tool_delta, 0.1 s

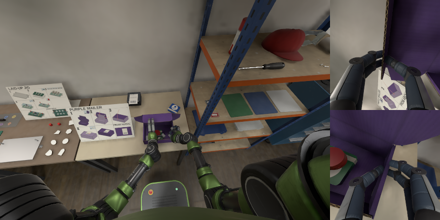R 63 920 436, -15 61 78, 85 -32 42, 6, tips 0 -10 145, 12 17 146, -12 9 147. L -95 768 429, -12 -15 98, -2 99 15, 0, tips 0 7 143, 12 -8 146, -12 -8 145. Base. Head -6 56. Camera 991, 0 83 56, 100 0 0

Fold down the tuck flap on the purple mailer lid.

R499500500500500500494t500515492i500491497m500487494 L502496500491502499500t500493497i500510496m500510495 B500500500
